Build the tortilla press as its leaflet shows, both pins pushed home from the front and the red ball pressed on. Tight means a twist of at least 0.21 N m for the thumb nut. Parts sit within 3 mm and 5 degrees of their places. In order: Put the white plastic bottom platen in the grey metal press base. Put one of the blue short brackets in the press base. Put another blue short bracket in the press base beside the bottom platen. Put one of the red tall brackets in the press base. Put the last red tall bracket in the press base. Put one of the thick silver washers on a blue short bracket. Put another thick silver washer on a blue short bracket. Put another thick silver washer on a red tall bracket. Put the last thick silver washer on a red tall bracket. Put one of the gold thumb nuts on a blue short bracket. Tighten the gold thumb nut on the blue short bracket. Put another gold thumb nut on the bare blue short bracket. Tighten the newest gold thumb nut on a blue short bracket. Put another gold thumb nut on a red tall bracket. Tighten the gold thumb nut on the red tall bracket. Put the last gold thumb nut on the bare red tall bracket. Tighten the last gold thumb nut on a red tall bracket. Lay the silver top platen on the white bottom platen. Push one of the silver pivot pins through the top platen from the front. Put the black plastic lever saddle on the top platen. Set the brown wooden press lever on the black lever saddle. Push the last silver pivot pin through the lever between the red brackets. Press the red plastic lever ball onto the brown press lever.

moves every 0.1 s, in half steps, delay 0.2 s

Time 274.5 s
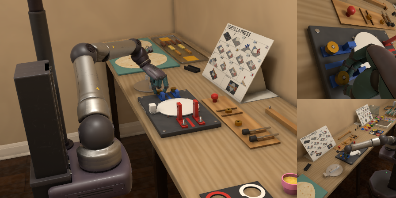C523 R502662651501600499587499450015t505532623i524563625m506560624r490542558l478541552e435596585

Rt503505499m500499500l501500501
hold
R501498497
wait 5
R499498498
hold
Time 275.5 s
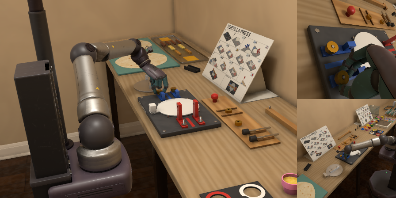C523 R502662651500600499587499450018t511529624i524563626m506560624r490541560l479540554e434596585

Rt502504499i500498500m500499500
R501498502500504500500t501502500i500499500
R503498505501502502500t500499500i500501500m500501500
R506498506501466502500t500497500i500503500m500503500
R504496502501420502500t501495500i500505500m500505500
R501496497503382501500t503495500i500506500m500508500r500500502l500500502
R497496495502366499500t505496500l500500503
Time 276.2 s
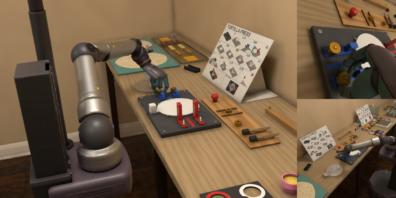C523 R503662652500600500591500458023t510525624i525565626m506562625r490541560l479540554e435596585

R498500497502362499500t504500500i499502499
R496500498502366499500r500500502
R499498498502402499500t501502500i499500500r500500502l500500502
R499496498502446499500r500500502
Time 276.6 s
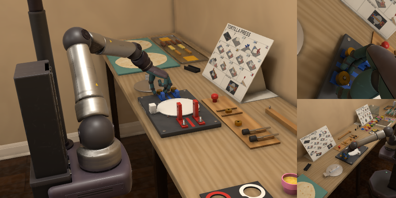C523 R503662652499600499594501533033t514522624i524570625m506570625r490541562l479540557e434578571

R497496499r500500502
Rt500505500i500496500m500496500r500499502l501499501
R498498497i500495500m500497500
Rt501514496i499493498m500494498r500499499l501499499
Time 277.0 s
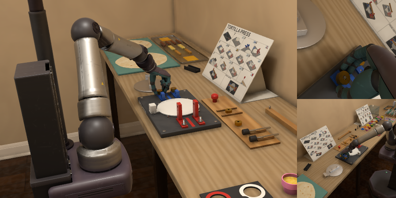C523 R503662652500600500578501562031t515524624i523570625m506570625r490541565l478540559e443570564

Rt500501500i500495500m500496500r500500501l500499500
Rt500498500i501500500
Rt500498500m500502501r500500501l500500501
Rt502516496i499494498m500495498r500500499l500501499
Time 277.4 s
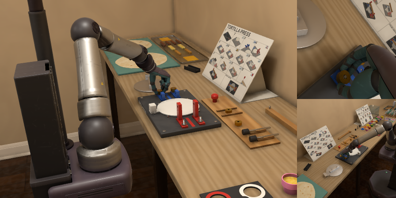C523 R502662652500600500578500562022t515528624i524566626m506564624r490540565l479539559e443569563

R499500498t503530489i498486495m500488494r500500497l501500498
Rt504538483i497480493m499483492l501500497
Rm499485493r500500497l501501497
Ri496480493r500500497l501500497
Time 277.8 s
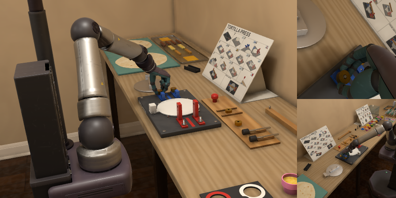C523 R502662651499600500578501562018t515530623i524565625m506562624r490540564l479539558e443569563

R502498499502510499500t505536483r500500497l500500498
R502498499502522499500r500500497l500500498
R502498499500532500500r500500497l500500498
R502498499500534500500
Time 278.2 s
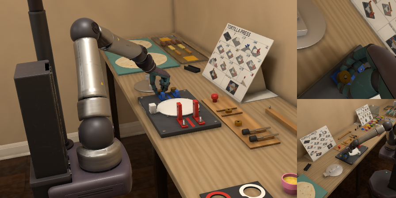C523 R502662652500600500580500560017t514530623i523565625m505561623r490540561l479539555e443570564

R502498499500536500500r500501498l500501498
R502498496499536498500
R502498496499536498500
R502498496499536498500t511536483r499501499l500501499
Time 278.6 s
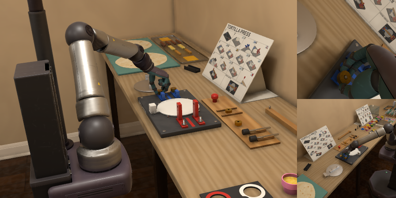C523 R502662652499600500590500543017t511531623i523563625m505562624r490541558l479540552e437573567

R502498496500536500500
R502498496500536500500
R502498496500536500500t514536483i498483493r500501499l500501500
R502498496500536500500
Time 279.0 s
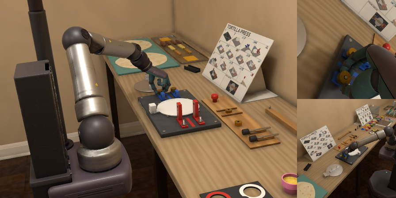C523 R502662652500600500597500524016t508531623i523562625m505562624r490542557l478541551e433578571

R502498496500530500500t516535484r500501499
R501498497500524500500
R501498497500518500500t517534484i497485494m500486494
R502498499500514500500t518533485m500488495
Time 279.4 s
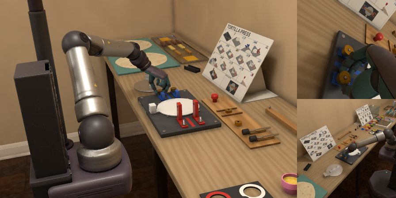C523 R502662651500600500600500505014t507532623i525562624m505561623r490543556l478542551e431582574

R502498499500512500500t518532485i496484494m500489495
R502498499500514500500t519531486
R502498499500520500500m501491496
R502498499500528500500t520530487
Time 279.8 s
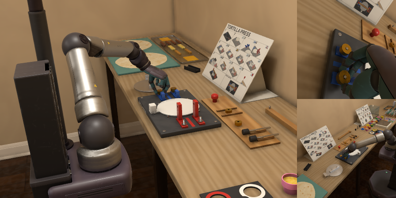C523 R502662651500600500600500497013t507532622i525562625m505559623r490543556l478542551e431584576

R503498501500526500500
R503498501500522500500t521529487m500492496
R503498501500516500500t522529487
R503498501500514500500i495484494
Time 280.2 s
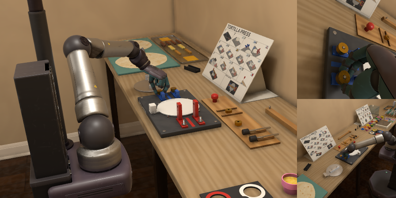C523 R502662651500600500599500483013t507532623i525562625m506559623r490543556l478542551e431588579

R503498501500514500500t522528488m500493497
R503498501500514500500
R501498502501514502500
R502498508503512501500m500497499
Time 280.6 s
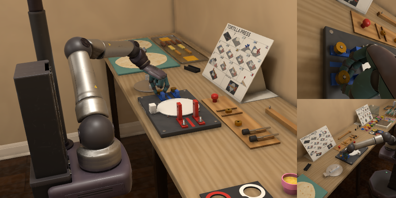C523 R502662651500600499597500476013t509532623i523563625m506557622r490543556l478542551e431589580

R504498507503512501500
R504498507502512499500
R504498507502512499500
R504498507502514499500
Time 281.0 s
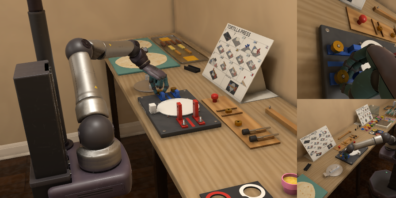C523 R502662650499600500595500470013t510532623i522563625m506557622r490543556l478542551e432591581

R505498509502520499500
R505498509500526500500
R505498509500522500500t519526489i498484494
R504498507503514501500t508523491i499488496m500495497
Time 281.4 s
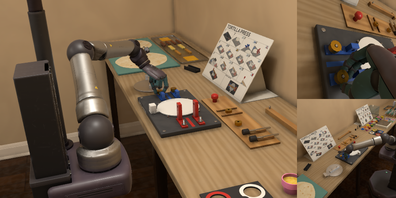C523 R502662650500600499592500461012t509533623i522563625m506557623r490543556l478542551e433592582

hold
Rt510522492
Rt512522492
R501500497500500500500t513526490i498484494m499490496
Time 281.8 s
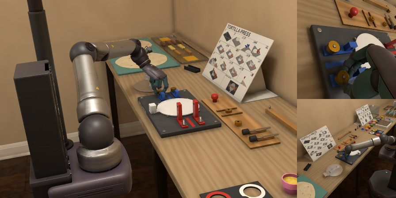C523 R502662651500600500589500454010t506535622i523563625m506558622r490543556l478542551e434595584

hold
hold
Rt513525490i498483494m500493497
Rm500496498
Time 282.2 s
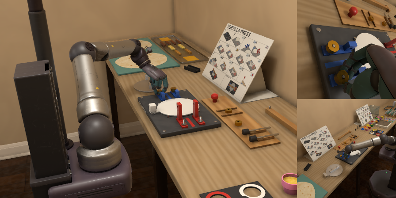C523 R502662650500600499589500454007t506536622i523562625m505554621r490543556l478542551e434595584

R501498497
hold
hold
R502500499
R501498497t514524490i496482493m500498499
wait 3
Rt513522491i498483494m500499500
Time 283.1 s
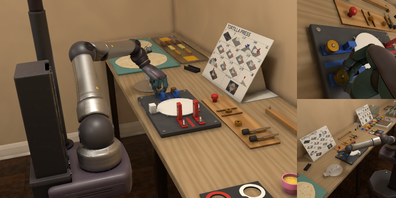C523 R502662650500600499589500454005t507537622i523563625m505552621r490543556l478542551e434594584

R502498503t506510497i499492498
R505498509t500499500i500501500m500501500
R506498510t500497500i499503500m500503500
Rt501496500i499505500m500505500
Rt505490501i500509500m500514502r500498502l500499501
Rt508488502i500507500m501518504r500497504l501498505
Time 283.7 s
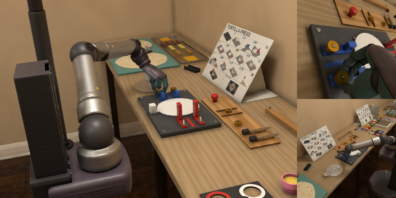C523 R502662650500600499588500453009t505534622i524564625m505553621r490543556l478542551e435595584

R507496505t509490502i500502500m501520505r500498506l500499503
Rt505497501i500499500m502511503l501498505
Rm501501501l501499504
Rm500497500r500500502
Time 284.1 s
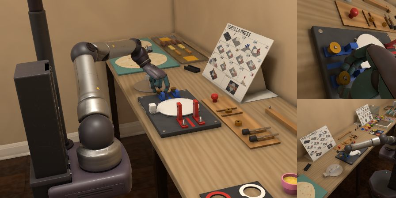C523 R503662652500600500589500454033t513523624i523572625m506570624r490540560l478540554e435595585

Rr500500502
Rr500500502l500500502
Rm500499500r500500502
Rt500501500i500499500r500500502
